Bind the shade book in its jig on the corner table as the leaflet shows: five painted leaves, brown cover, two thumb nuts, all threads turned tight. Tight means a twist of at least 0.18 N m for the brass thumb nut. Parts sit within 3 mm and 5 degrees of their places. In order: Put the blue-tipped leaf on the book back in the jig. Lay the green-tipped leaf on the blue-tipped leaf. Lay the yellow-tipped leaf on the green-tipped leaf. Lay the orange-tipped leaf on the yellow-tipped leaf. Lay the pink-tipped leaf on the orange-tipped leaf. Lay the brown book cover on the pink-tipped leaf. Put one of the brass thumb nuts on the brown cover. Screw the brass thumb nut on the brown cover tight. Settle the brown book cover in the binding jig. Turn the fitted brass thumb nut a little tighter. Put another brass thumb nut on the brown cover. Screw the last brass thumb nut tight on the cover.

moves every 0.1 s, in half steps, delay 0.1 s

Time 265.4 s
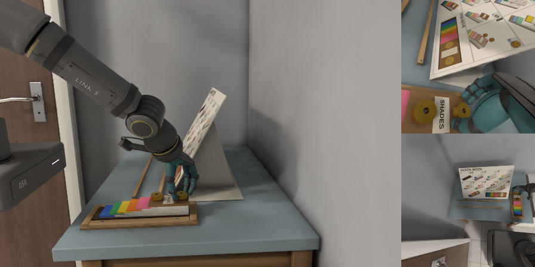C512 R485563406500600499542500591035t512516604i520565605m506562606e415477360

R499500498500362500500
R498500501501360502500
R499500503501360502500
R499500503499362503500
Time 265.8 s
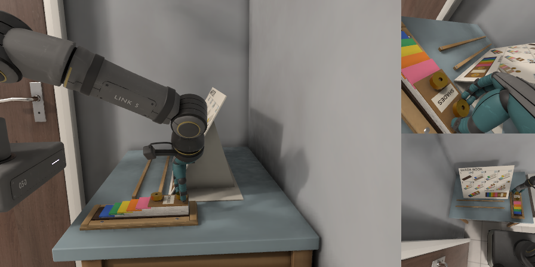C512 R485563405501600500464500593033t512517604i520562605m506562606e427490368

R498500501498364501500
R496498501499394503500
R497498503499436503500
hold
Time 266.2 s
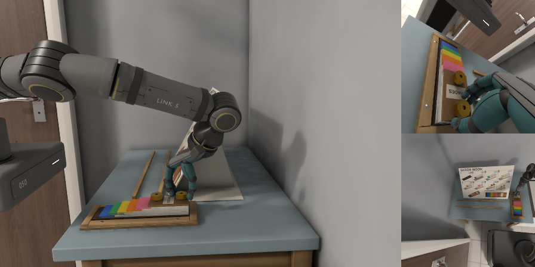C512 R485563405501600501412500547033t512517604i520562605m506562606e435496383

hold
hold
Ri500498500m500498500
Rt500504500i500495500m500494500
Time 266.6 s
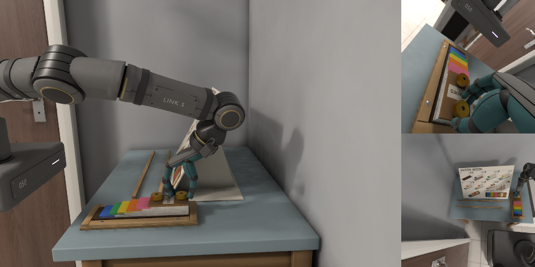C512 R485563405500600500409500542033t512517604i520562605m506562606e436497384

Ri500494500
Rt500504500i500494500m500494500
Rt500504500i500494500m500494500
Rt500504500i500494500m500494500
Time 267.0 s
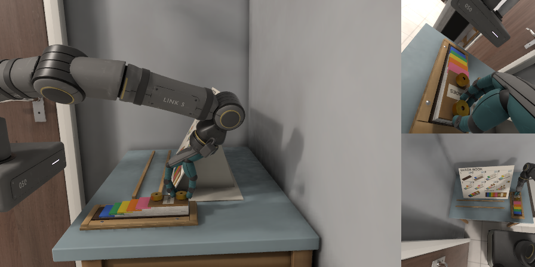C512 R485563405500600500409500542022t512520604i520555606m506555606e436497384

Rt500499500i500494500m500494500
Rt500502500i500498499m500498499
Rt501513497i499494498m499495497
R501500497t502523493i498490496m499491495
Rt503527490i498487495m499488494
R499500498500516500500
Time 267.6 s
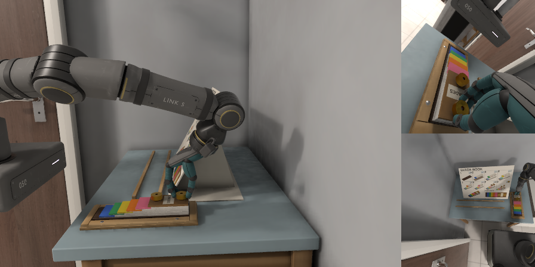C512 R485563405500600500409500542017t512523604i520553606m505551605e436497384

R500500500500540500500t504526490i497485494m499488494
R500500500500562500500i497485495
R500500500502572499500m500488495
R500500500502576499500
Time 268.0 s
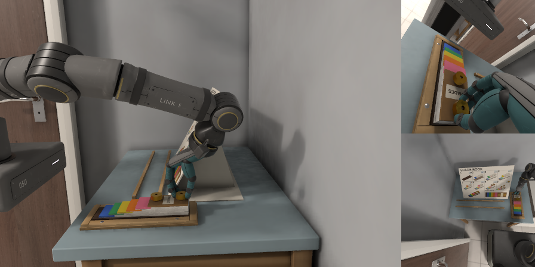C512 R485563405500600500421500561016t512523604i520553605m504550605e433494378

R499500498502576499500
R499500498500576500500
R499500498500574500500e459472443
R499500498500558500500
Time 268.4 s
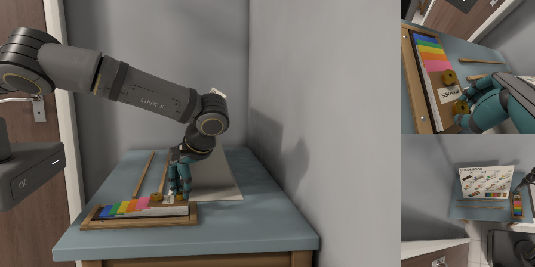C512 R485563405500600500454500589016t511523604i521552606m506551605e427489368

hold
hold
hold
hold
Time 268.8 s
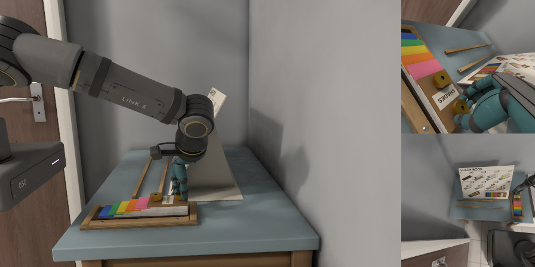C512 R485563405500600500473500596016t511523604i521552606m506551605e424487365

R500500500500528500500
R502500499500554500500t506526490
R500500500500578500500
R502500499500578500500
